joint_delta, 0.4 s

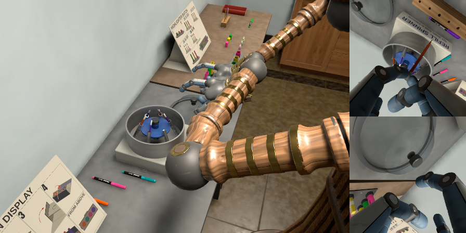R joints 107 81 -140 126 -8 -47 95, 457 -582 954, 65 -29 -70, 64 -29 71, 47, tips 0 31 134, 34 0 179, 0 97 179, -34 0 179. L joints 1 62 -98 117 25 -97 85, 474 -252 1078, 54 -25 -80, -70 39 -59, 47, tips 0 -31 133, 11 0 178, 0 -97 179, -11 0 178. Torso joints 517. Base. Camera 454 676 1829, 9 -75 -65, -99 -14 2

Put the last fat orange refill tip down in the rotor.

R500500500501500500500501t500500500i500500500m500500500r500500500 L476548588361637540380500t500500500i494501497m500500500r506499497 B500500500
